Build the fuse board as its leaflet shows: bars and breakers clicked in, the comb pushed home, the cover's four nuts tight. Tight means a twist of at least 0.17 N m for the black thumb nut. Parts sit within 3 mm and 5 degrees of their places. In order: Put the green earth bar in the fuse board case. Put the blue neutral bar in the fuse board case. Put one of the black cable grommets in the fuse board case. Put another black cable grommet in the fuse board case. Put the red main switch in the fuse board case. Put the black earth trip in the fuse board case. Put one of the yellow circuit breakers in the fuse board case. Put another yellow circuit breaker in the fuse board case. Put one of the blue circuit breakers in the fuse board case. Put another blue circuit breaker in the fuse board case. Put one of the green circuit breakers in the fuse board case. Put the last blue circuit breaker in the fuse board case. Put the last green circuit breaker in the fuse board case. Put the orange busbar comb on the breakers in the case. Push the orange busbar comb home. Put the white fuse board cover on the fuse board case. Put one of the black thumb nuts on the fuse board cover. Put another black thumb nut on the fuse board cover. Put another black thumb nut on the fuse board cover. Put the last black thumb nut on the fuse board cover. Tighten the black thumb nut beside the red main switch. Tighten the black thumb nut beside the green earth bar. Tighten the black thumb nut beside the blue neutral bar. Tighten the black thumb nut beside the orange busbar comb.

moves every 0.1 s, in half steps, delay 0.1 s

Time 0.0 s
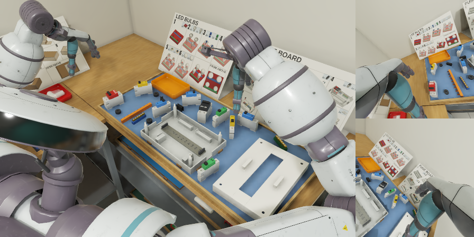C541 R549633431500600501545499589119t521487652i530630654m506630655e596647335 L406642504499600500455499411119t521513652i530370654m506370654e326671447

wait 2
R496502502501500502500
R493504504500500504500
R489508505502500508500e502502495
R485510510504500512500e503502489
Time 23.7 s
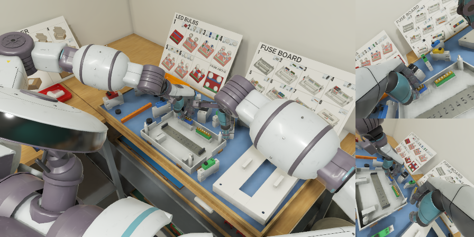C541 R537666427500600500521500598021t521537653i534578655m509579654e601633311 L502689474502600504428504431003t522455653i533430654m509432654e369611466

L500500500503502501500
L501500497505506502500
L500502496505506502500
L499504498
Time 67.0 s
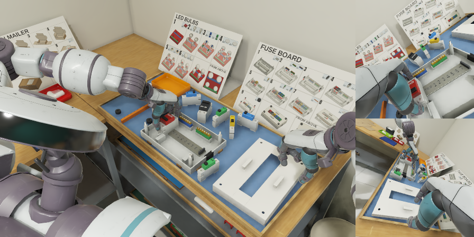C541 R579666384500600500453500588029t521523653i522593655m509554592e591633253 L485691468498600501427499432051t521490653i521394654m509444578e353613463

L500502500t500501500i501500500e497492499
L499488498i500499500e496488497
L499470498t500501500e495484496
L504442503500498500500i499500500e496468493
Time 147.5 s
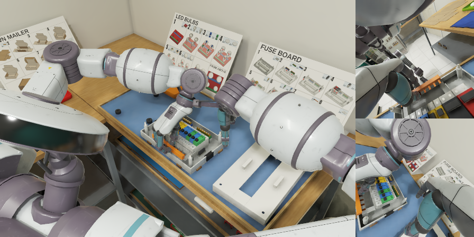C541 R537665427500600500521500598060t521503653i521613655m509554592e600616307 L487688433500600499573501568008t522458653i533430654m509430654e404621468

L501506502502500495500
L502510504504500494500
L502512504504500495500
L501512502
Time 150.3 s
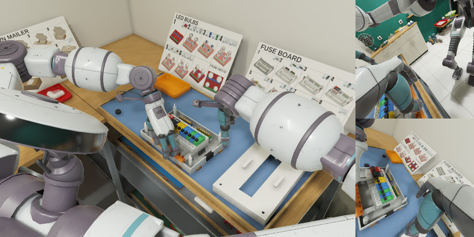C541 R537666427500600500521500598060t521503653i521613655m509554592e600615307 L482690431500600500444500583056t522480653i534404654m509404654e361618466

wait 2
Lt498500500
Lt497500501
L500502500
L500506500t496500500e500498500
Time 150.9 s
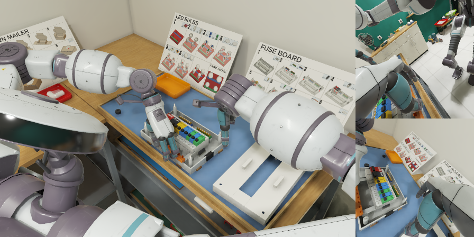C541 R537665427500600500521500598060t521503653i521613655m509554592e600615307 L482692431500600500444500583055t523480654i534404654m509404654e361619466

L502504504e500496500
L505500504
L507496505t496501500
L507496505t495502500
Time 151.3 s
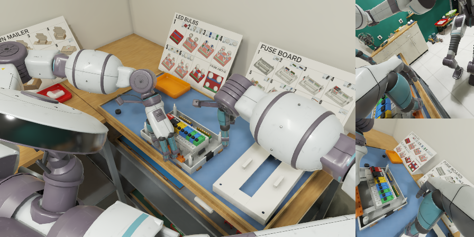C541 R537665427500600500521500598060t521503653i521613655m509554592e600615307 L482692431500600500444500583055t524479653i534404654m509404654e361618466

L508496507t494502500
L508496507t493502499
L509496509t492502499
L506498508
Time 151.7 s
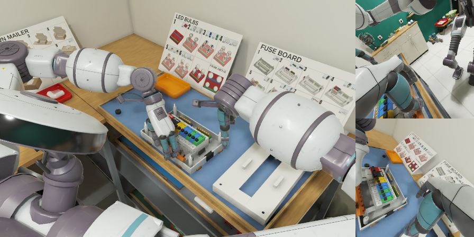C541 R537665427500600500521500598060t521503653i521613655m509554592e600615307 L483691432500600500444500583056t519480653i534404654m509404654e362618466

L505496506t502500500
L505496504t504499500
L505496504
L505498504
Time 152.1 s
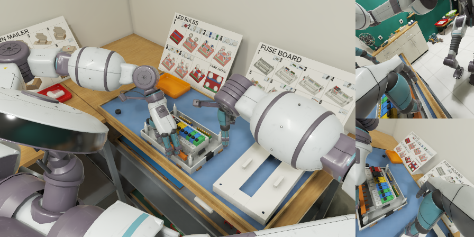C541 R537665427500600500521500598060t521503653i521613655m509554592e600615307 L484690433500600500444500583056t520481653i534404654m509404654e363618467

L504498503
hold
hold
hold
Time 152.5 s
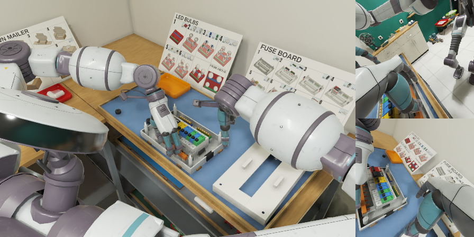C541 R537665427500600500521500598060t521503653i521613655m509554592e600615307 L485690434500600500444500583056t521480653i534404654m509404654e364618467

L498502496
L497506495
L498512496
L500514500
L503510501e503498501
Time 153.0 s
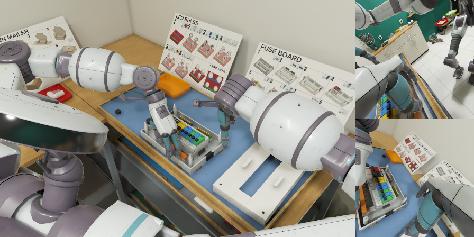C541 R537665427500600500521500598060t521503653i521613655m509554592e600615307 L484691433500600500444500583056t521480653i534404654m509404654e363619467

L504502503
L504498503
L502500504
L500502504
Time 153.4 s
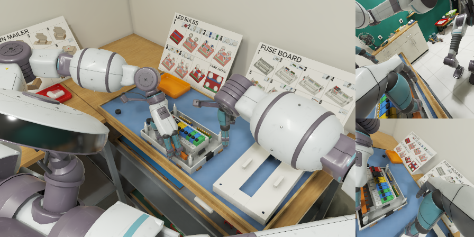C541 R537665427500600500521500598060t521503653i521613655m509554592e600616307 L485692434500600500444500583056t521480653i534404654m509404654e364619467

L500500504
hold
L501500502
L504500503
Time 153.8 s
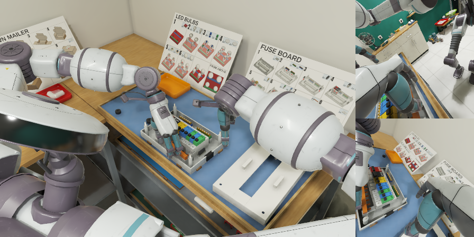C541 R537665427500600500521500598060t521503653i521613655m509554592e600616307 L485692434500600500444500583056t521480653i534404654m509404654e364619467

L504500503
hold
hold
hold
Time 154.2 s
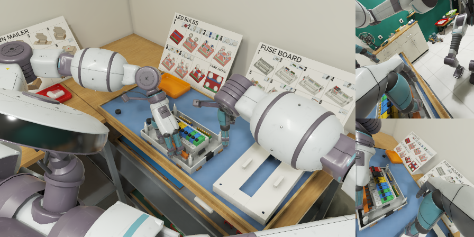C541 R537665427500600500521500598060t521503653i521613655m509554592e600616307 L485692435500600500444500583056t521480653i534404654m509404654e364619467

L503500501
L505500502
hold
L503500501
L501500502
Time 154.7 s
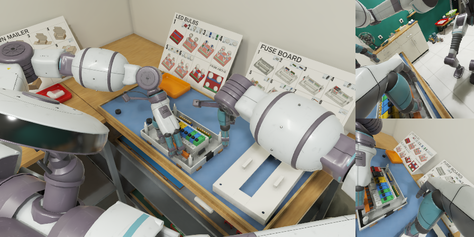C541 R537665427500600500521500598060t521503653i521613655m509554592e600616307 L486692435500600500444500583056t521480653i534404654m509404654e365619467

L499500503
L500500504
hold
L501500502
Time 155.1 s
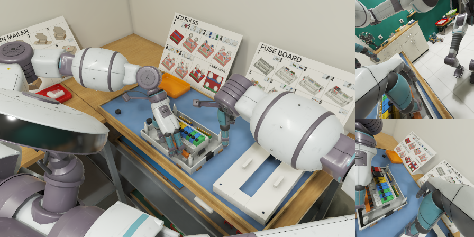C541 R537665427500600500521500598060t521503653i521613655m509554592e600616307 L486692436500600500444500583056t521480653i534404654m509404654e365619467

L501500502
L503500501
L504500498
hold
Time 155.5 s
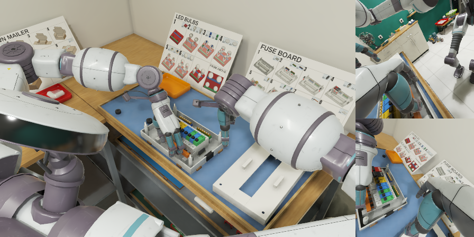C541 R537665427500600500521500598060t521503653i521613655m509554592e600616307 L487692436500600500444500583056t521480653i534404654m509404654e365619467

L499500498
L495500498
L493500495
L493500495
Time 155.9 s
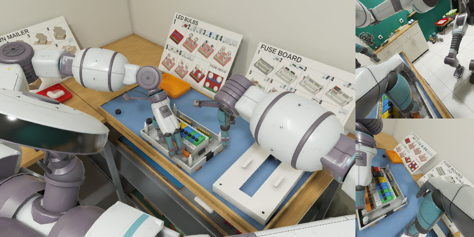C541 R537665427500600500521500598060t521503653i521613655m509554592e600616307 L486692435500600500444500583056t521480653i534404654m509404654e365619467

hold
L500500500
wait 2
L504500503
L505500504
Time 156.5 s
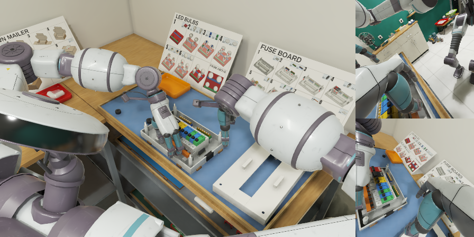C541 R537665427500600500521500598060t521503653i521613655m509554592e600616307 L486692435500600500444500583056t521480653i534404654m509404654e365619467

L509500509e512494501
L513500511
L516498514
L514500513
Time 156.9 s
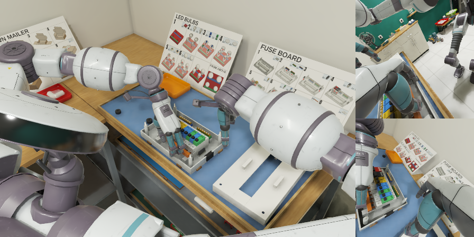C541 R537665427500600500521500598060t521503653i521613655m509554592e600615307 L487692436500600500444500583056t521480653i534404654m509404654e366619467

L510500511
L508500507
Lt499501501
hold
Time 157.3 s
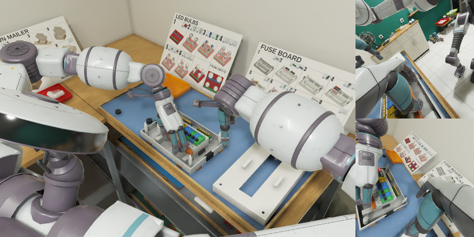C541 R537665427500600500521500598060t521503653i521613655m509554592e600615307 L490692439500600500444500583055t523479653i534404654m509404654e369619468

Lt497501500
hold
Lt496501500
Rt500498500i502503500m500500505
Rt500493501i506508501m498507528 Lt495502500
Rt500488500i507512500m498535553
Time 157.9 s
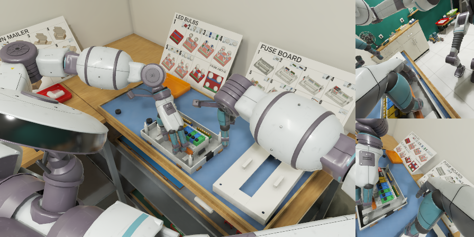C541 R537665427500600500521500598062t521501653i522615655m508554597e600615307 L490692439500600500444500583055t523480654i534404654m509404654e369619468

Rt500487498i509509499m502565551
Ri505505499m503560529 Lt494502499
Ri504505499m500535506
Rm500518500 Lm499500500
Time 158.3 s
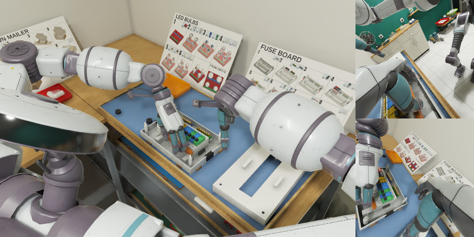C541 R537665427500600500521500598114t521488652i532628654m509617655e600615307 L490692438500600500444500583055t523480653i534404654m509404654e369619468

Lt494502500
hold
Lt493502500
R502502499500498500500t500507501i500495501m500497500 L501500502
R510506493500492500500t500511501i500492501m500494500 L495502496
